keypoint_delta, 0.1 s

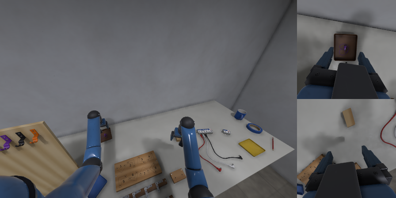R 220 645 460, 0 98 22, 98 4 -17, 94. L -399 683 599, -10 94 33, 95 0 30, 80. Base. Camera 797, 0 54 84, 100 0 0

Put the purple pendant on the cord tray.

R500500500 L507462478513501503486501494 B500500500
